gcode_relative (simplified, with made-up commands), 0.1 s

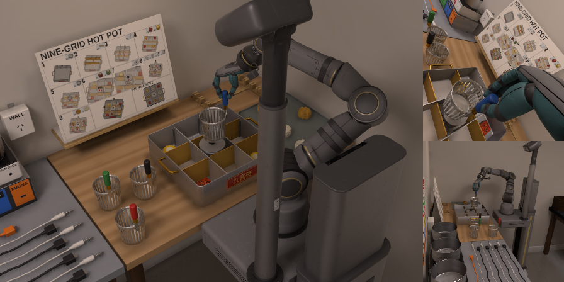R 372 -49 276, 3 8 -100, 86 51 6, 10, tips 12 27 104, 20 49 105, 5 51 105. Base. Camera -646 690 1109, 65 -44 -62, -58 -81 -3

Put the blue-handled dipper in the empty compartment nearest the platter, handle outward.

G91 G1 X7.1 Y-19.3 Z0.3 A0.3 B-0.1 C4.8 S0.0
